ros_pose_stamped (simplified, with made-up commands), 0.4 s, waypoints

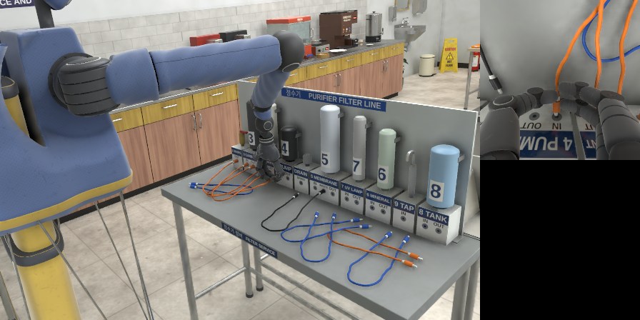R 813 -21 43, 9 3 -100, -7 100 2, 0, tips 0 -14 159, 15 6 161, -15 10 160. Camera -225 -1322 788, 52 77 -36, 81 -59 -8
pose: {position: {x: 0.8131, y: -0.0212, z: 0.0430}, orientation: {x: -0.033, y: 0.998, z: 0.012, w: 0.046}}
gripper: {position: 0.0001}
thumb: {thumb_x: 0.0000, thumb_y: -0.0145, thumb_z: 0.1591}
index: {index_x: 0.0152, index_y: 0.0061, index_z: 0.1611}
middle: {middle_x: -0.0152, middle_y: 0.0102, middle_z: 0.1601}

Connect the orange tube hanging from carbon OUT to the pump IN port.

pose: {position: {x: 0.8130, y: -0.0210, z: 0.0449}, orientation: {x: -0.050, y: 0.998, z: 0.011, w: 0.039}}
gripper: {position: 0.0000}
thumb: {thumb_x: 0.0000, thumb_y: -0.0100, thumb_z: 0.1566}
index: {index_x: 0.0152, index_y: 0.0016, index_z: 0.1584}
middle: {middle_x: -0.0152, middle_y: 0.0061, middle_z: 0.1581}
